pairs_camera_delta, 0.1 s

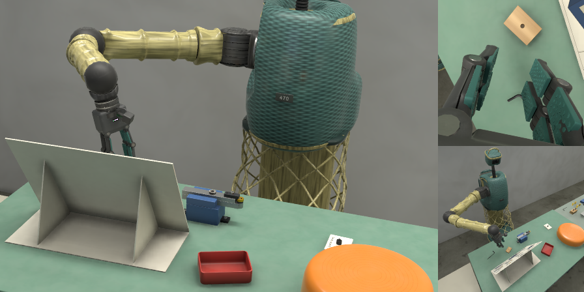R -269 32 1852, 17 91 37, -81 34 -47, 41. Camera 902, 4 -92 -39

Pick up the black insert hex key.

position x=-42 y=-9 z=+15 rotation rx=-4.3 ry=-18.0 rz=-9.4
